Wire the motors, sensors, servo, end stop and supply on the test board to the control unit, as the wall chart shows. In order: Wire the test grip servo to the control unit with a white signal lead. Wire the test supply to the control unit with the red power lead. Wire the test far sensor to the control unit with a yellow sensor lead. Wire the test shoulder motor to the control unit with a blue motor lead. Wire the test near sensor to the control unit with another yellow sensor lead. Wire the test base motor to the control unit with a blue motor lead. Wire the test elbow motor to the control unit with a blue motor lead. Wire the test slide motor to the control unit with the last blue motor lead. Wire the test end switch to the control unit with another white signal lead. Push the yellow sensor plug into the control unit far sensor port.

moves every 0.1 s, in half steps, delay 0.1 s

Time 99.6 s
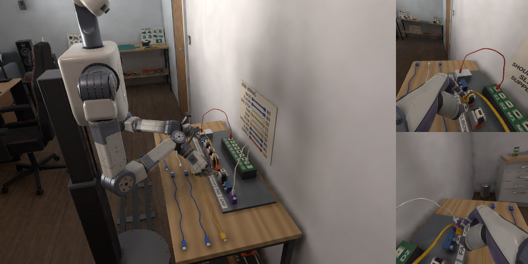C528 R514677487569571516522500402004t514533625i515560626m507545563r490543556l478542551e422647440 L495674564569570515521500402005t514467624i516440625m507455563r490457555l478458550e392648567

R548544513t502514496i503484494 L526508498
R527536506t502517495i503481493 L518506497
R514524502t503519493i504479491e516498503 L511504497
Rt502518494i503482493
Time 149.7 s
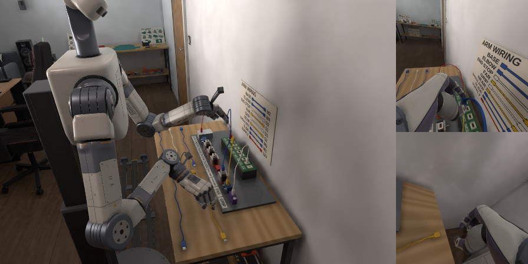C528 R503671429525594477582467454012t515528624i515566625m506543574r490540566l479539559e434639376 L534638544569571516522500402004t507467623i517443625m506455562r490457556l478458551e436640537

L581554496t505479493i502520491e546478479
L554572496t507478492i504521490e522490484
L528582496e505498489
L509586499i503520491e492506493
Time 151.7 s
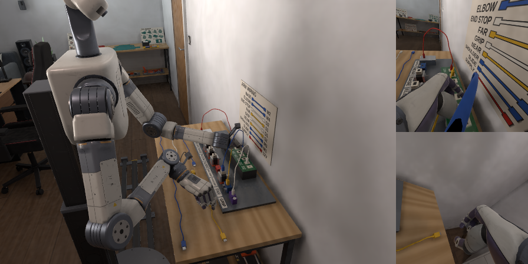C528 R503672429525594477583467454012t515528624i515566625m506543574r490540566l479539559e434639376 L551681542569571515522500402005t513468624i516441625m507455562r490457555l478458550e444637530

L499508502495490509500e523488494
L498512499498492508500e518490502
L500510500e515492507
L499508502499498502500e510494507
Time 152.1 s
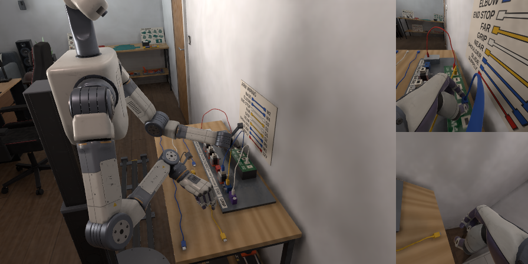C528 R503672429525594477583467454012t515528624i515566625m506543574r490540566l479539559e434639376 L550683543564575518528499404005t513468624i516441625m507455562r490457555l478458550e447635529

L499508502e505496506
L500508500
L500508500
L500508500
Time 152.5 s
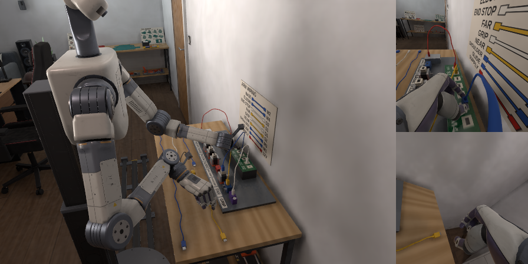C528 R503672429525594477583467454012t515528624i515566625m506543574r490540566l479539559e434639376 L550685543563575518529499404005t513468624i516441625m507455562r490457555l478458550e449634530

hold
hold
Lt503486496i502514495
Lt503483495i503516494
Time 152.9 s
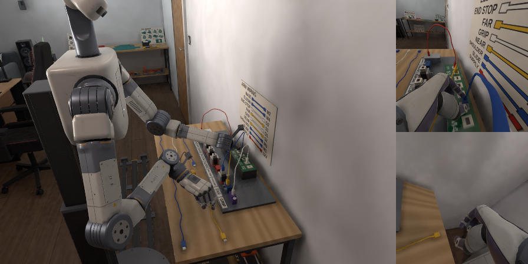C528 R503671429525594477582467454012t515528624i515566625m506543574r490540566l479539559e434639376 L550685543563575518529499404005t513468624i516441625m507455562r490457555l478458550e449634530

Lt503481494i503518493
L500506500t505473489i505526488m500500501
L500510500t505469487i506529486
L500516500i506529485
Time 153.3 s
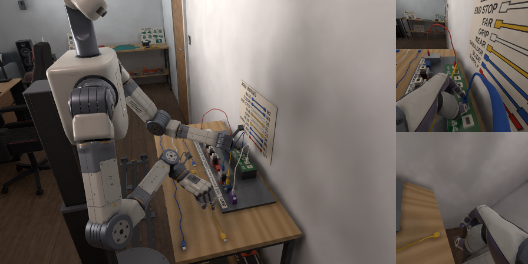C528 R503672429525594477582467454012t515528624i515566625m506543574r490540566l479539559e434639376 L550686543563575518529499404004t514467624i516441625m507455563r490457555l478458550e449634529

L500518500
L498518499
L498520499e503498503
L498522499e506496506
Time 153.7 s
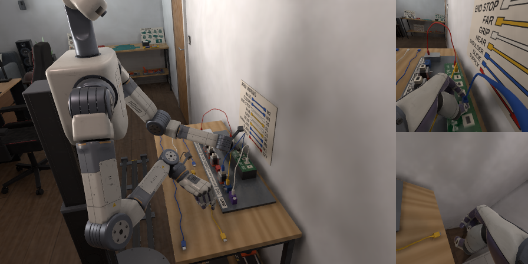C528 R503671429525594477582467454012t515528624i515566625m506543574r490540566l479539559e434639376 L550687543564575518528499404004t514467624i516442625m507455563r490457555l478458550e449634529

L497522501e506496508
L497518501e505496506
hold
hold
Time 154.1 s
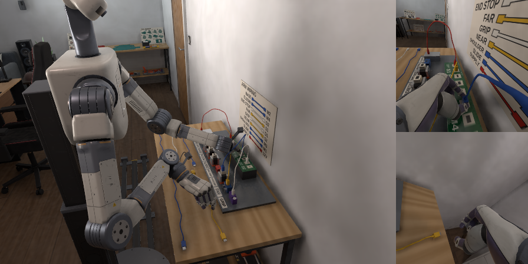C528 R503671429525594477582467454012t515528624i515566625m506543574r490540566l479539559e434639376 L550688543564574518528499404004t514467624i516442625m507455563r490457555l478458550e450633531

hold
L500504500
L500496500
L502494501
hold
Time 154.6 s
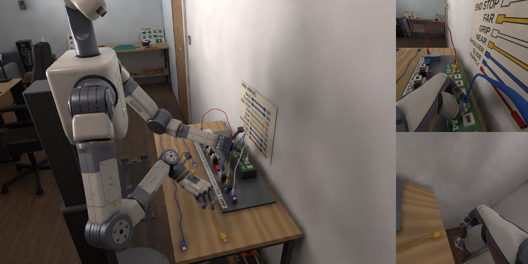C528 R503672429525594477583467454012t515528624i515566625m506543574r490540566l479539559e434639376 L550688543563575518528499404004t514467624i516442625m507455563r490457555l478458550e450633531

Lt504475491i504522491m500499499
Lt503484495i502515495
Lt504481494i503517494
Rt500502500i500497499r500500499 Lt504483495i503515494m500501501r500500501l500500501
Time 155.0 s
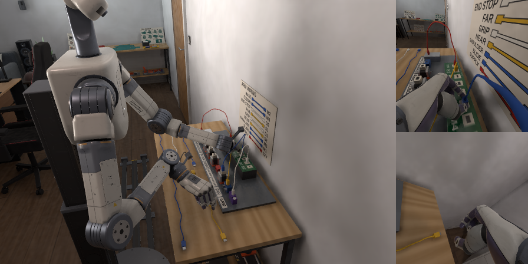C528 R503672429525594477583467454012t515528624i515566625m506543574r490540566l479539559e434639376 L550688543563575518529499404005t513467624i516441625m507455562r490457555l478458550e450633531

Rt501506499i501493498m500500497r500500497l500500498 Lt503492497i501507497m500499503r500501504
Rt500500501i499500500m500501500r499500500l500500501 Lt502501499i499496499m500501509r500502508l501503505
Rt500498501m500500501r500500501l500500501 Lt502505500i499493500m500501507r500501505l501503508
Li499493500
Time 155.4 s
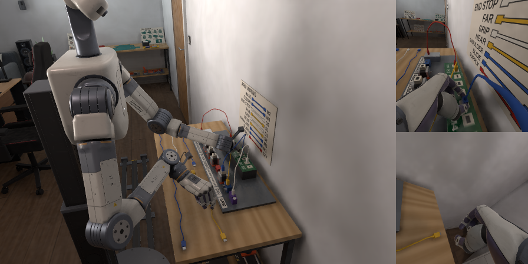C528 R503672429525594477583467454007t515531624i516562624m506543572r490540565l479539558e434639376 L550688543563575518529499404006t513469624i516440625m507455566r490459560l478459552e450633531

Rt500499500 L497500501m500500502r500500502
L494500500i500499500m500500502
R502502501 L484496497m499500502r500500502
R502502501497498501500 L475486492501502498500m499500502r500500502
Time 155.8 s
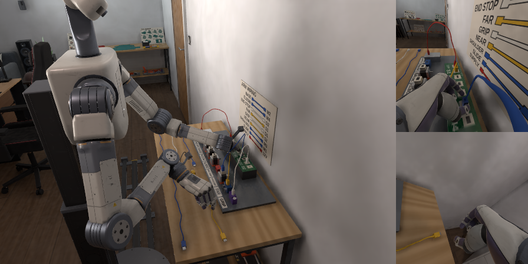C528 R503672429525594477583467454011t515528625i515565625m506543574r490540566l479539560e434639376 L550687543563575518529499404013t515472624i515433625m507456571r490459563l478461559e450633531

R503504499497498503500 L471474487502506494500
R503506499495496503500 L465456479502508492500m500500502r500501501
R504508499492494504500 L454434465504508493500r500501501
R506510500492494506500 L446418452504508493500e451522516
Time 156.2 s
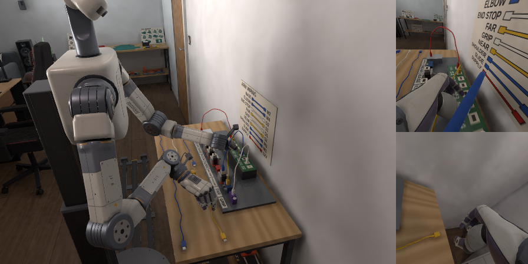C528 R503672429524594475584467456011t515528625i515565625m506543574r490540566l479539560e435639376 L544682540566573517526499403013t515473624i515433625m506456573r490459565l478461559e442638534

R509512499492494506500 L446412444e463516505
R509512499490492505500 L447412440e477512493
R507514498489492507500 L449412436e487508481
R509514499489492507500 L451412437e495506475
